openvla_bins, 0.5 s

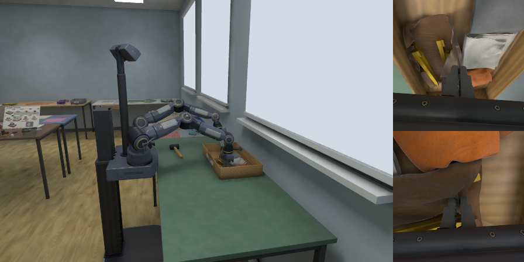R 214 264 1648, 0 97 25, 20 25 -95, 7. L 197 107 1824, 22 96 -17, 97 -19 16, 2. Base. Camera 688, 0 -97 -25

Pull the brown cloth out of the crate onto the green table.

128 128 128 128 128 128 8 128 128 128 128 128 128 4 128 128 128
